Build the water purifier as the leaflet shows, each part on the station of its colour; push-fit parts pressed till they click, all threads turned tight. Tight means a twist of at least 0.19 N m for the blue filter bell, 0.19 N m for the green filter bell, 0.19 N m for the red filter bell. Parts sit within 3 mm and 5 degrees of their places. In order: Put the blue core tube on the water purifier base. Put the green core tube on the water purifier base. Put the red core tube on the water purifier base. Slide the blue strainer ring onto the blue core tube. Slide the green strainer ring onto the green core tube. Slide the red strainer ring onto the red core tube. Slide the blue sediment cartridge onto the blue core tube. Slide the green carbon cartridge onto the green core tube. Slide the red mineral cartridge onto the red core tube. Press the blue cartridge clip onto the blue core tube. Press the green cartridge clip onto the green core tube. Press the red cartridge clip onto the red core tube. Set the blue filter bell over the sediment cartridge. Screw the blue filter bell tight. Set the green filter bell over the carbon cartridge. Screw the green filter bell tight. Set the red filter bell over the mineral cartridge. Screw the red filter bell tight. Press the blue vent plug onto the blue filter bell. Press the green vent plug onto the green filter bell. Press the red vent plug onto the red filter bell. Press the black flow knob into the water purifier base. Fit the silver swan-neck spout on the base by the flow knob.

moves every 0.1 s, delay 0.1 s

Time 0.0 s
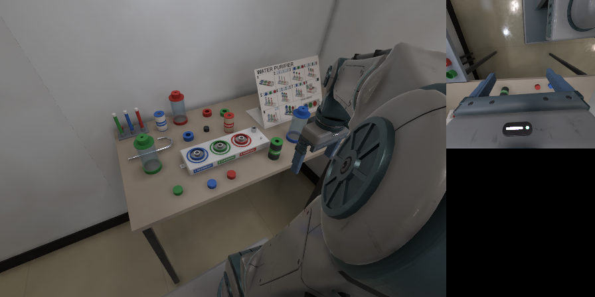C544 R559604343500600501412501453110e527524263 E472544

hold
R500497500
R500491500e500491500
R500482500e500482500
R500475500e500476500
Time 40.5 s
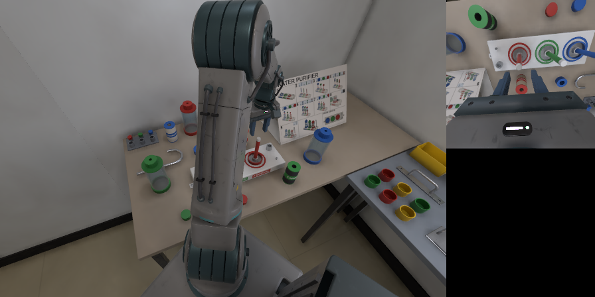C549 R533639393500600500407500463060e503532326 E448549

R470509509494506498500
R464520511492507497500
R460527512491509497500
R458530512490511497500
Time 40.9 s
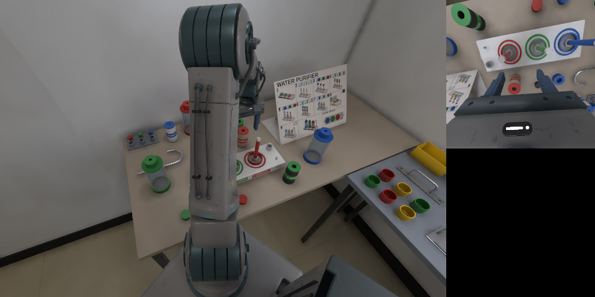C549 R520644396503600491404500471069e498535331 E448549

R458531512490511498500
R458531513489511498500
R457530512489512499500
R457530512489512499500
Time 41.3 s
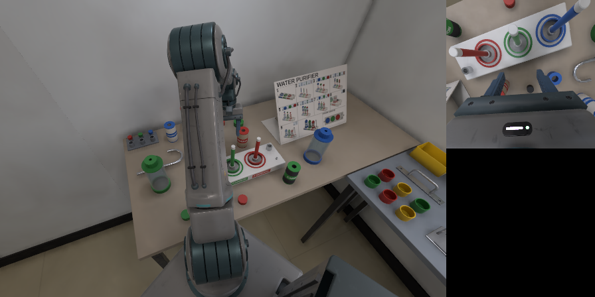C549 R503656402504597475401500487069e489545345 E448549

R457530512489511499500
R457530512489511500500
R457530512490510500500
R461528511491509501500
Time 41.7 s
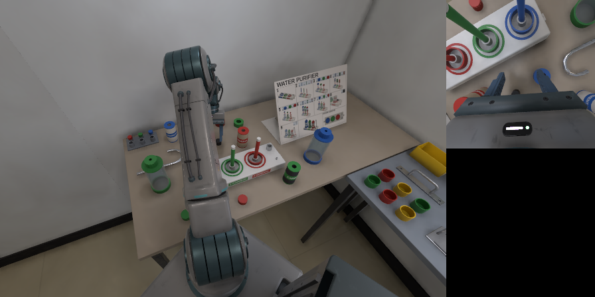C549 R485669406499591460400500503069e481561358 E448549

R466525510493508501500
R475522508495506501500
R484519505497503501500
R492514502499502501500
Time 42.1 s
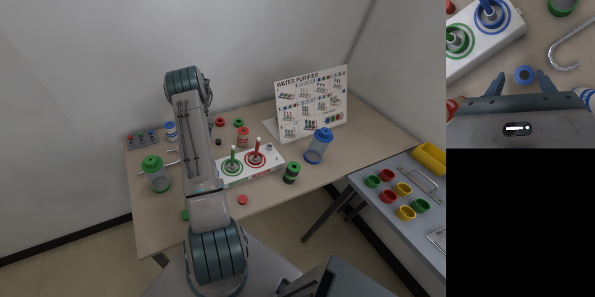C549 R472679410494587451401500513069e477576366 E448549

hold
R500501500500500500500
hold
hold
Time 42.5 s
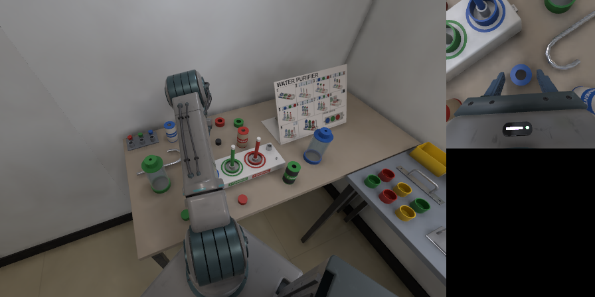C549 R471681411493587451401500514069e477580367 E448549

hold
R500506497
R499512495
R499515496
